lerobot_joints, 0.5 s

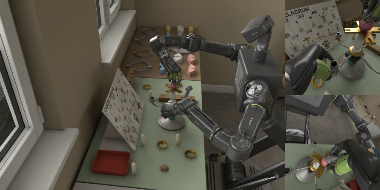R joints 101 0 -76 51 128 -105 -80, 446 58 288, 0 0 -100, -81 59 0, 29, tips 15 25 124, 23 68 126, 6 70 125, -10 40 66, -22 40 59. L joints 60 68 -56 117 90 -53 35, 444 176 161, -16 -50 -85, -95 32 0, 11, tips 15 -29 124, 15 -66 125, 7 -45 63, -10 -43 56, -22 -42 51. Torso joints 332. Base. Camera 418 1376 1106, 12 -81 -57, -99 -14 -2
{"right_j1.pos": 100.8, "right_j2.pos": 0.3, "right_j3.pos": -75.6, "right_j4.pos": 51.3, "right_j5.pos": 128.0, "right_j6.pos": -105.2, "right_j7.pos": -80.3, "right_grip.pos": 31, "right_thumb_x.pos": 14.8, "right_thumb_y.pos": 24.7, "right_thumb_z.pos": 124.3, "right_index_x.pos": 23.4, "right_index_y.pos": 68.3, "right_index_z.pos": 125.7, "right_middle_x.pos": 5.9, "right_middle_y.pos": 69.8, "right_middle_z.pos": 125.0, "right_ring_x.pos": -9.6, "right_ring_y.pos": 40.1, "right_ring_z.pos": 65.6, "right_little_x.pos": -21.7, "right_little_y.pos": 39.5, "right_little_z.pos": 59.1, "left_j1.pos": 60.3, "left_j2.pos": 68.1, "left_j3.pos": -56.5, "left_j4.pos": 117.1, "left_j5.pos": 90.4, "left_j6.pos": -53.0, "left_j7.pos": 35.2, "left_grip.pos": 12, "left_thumb_x.pos": 15.1, "left_thumb_y.pos": -28.9, "left_thumb_z.pos": 124.0, "left_index_x.pos": 15.1, "left_index_y.pos": -65.5, "left_index_z.pos": 124.9, "left_middle_x.pos": 6.8, "left_middle_y.pos": -44.9, "left_middle_z.pos": 62.9, "left_ring_x.pos": -10.4, "left_ring_y.pos": -43.4, "left_ring_z.pos": 55.6, "left_little_x.pos": -22.2, "left_little_y.pos": -41.9, "left_little_z.pos": 51.0, "t1.pos": 332.3, "forward.pos": 0.0, "left.pos": 0.0, "turn_left.pos": 0.0}

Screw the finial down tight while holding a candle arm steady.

{"right_j1.pos": 100.5, "right_j2.pos": 9.2, "right_j3.pos": -76.2, "right_j4.pos": 66.0, "right_j5.pos": 126.0, "right_j6.pos": -90.1, "right_j7.pos": -59.0, "right_grip.pos": 26, "right_thumb_x.pos": 14.9, "right_thumb_y.pos": 24.4, "right_thumb_z.pos": 124.4, "right_index_x.pos": 23.5, "right_index_y.pos": 66.3, "right_index_z.pos": 125.7, "right_middle_x.pos": 5.9, "right_middle_y.pos": 62.1, "right_middle_z.pos": 125.0, "right_ring_x.pos": -9.6, "right_ring_y.pos": 40.1, "right_ring_z.pos": 65.3, "right_little_x.pos": -21.4, "right_little_y.pos": 39.5, "right_little_z.pos": 58.5, "left_j1.pos": 60.4, "left_j2.pos": 68.1, "left_j3.pos": -56.5, "left_j4.pos": 117.1, "left_j5.pos": 90.4, "left_j6.pos": -53.1, "left_j7.pos": 35.2, "left_grip.pos": 0, "left_thumb_x.pos": 16.1, "left_thumb_y.pos": -42.6, "left_thumb_z.pos": 120.1, "left_index_x.pos": 17.2, "left_index_y.pos": -51.5, "left_index_z.pos": 120.9, "left_middle_x.pos": 6.8, "left_middle_y.pos": -45.0, "left_middle_z.pos": 62.9, "left_ring_x.pos": -10.6, "left_ring_y.pos": -43.7, "left_ring_z.pos": 55.3, "left_little_x.pos": -21.8, "left_little_y.pos": -41.9, "left_little_z.pos": 51.1, "t1.pos": 332.1, "forward.pos": 0.1, "left.pos": 0.0, "turn_left.pos": 0.0}
